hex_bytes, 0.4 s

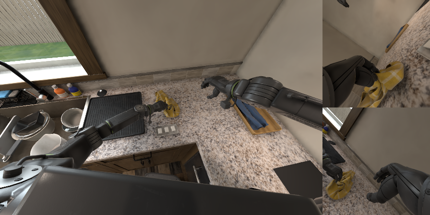R 201 351 337, -13 94 31, -36 -34 87, 38, tips 13 14 105, 18 65 105, 3 65 106, -10 65 102, -24 67 91. L 29 632 439, 45 80 40, -79 57 -25, 0, tips 11 -49 97, 18 -46 104, 3 -45 104, -10 -41 102, -23 -44 92. Base. Head 6 54. Camera 1603, 0 81 58, 100 0 0

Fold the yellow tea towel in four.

80080080080080080085A8008008008008008008008008008008008008008008007E97D97B5800800800FFF800800800800800800800800800800800800800800800800800800800800
